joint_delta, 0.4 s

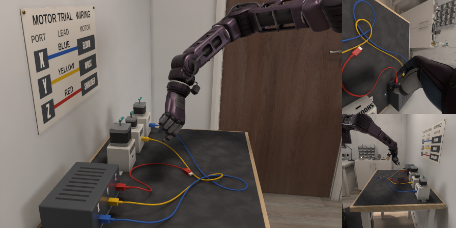R joints 46 81 -72 99 -85 33 89, 448 -376 146, 50 -30 -81, 11 95 -29, 15, tips 13 20 104, 13 59 105, 5 36 62, -9 33 55, -18 33 50. Torso joints 776. Base. Camera 783 366 497, -41 -85 -34, -90 43 1

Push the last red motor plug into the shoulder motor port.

R482502511441656529510501t500500500i500500500m500500500r500500500l500500499 B500500500
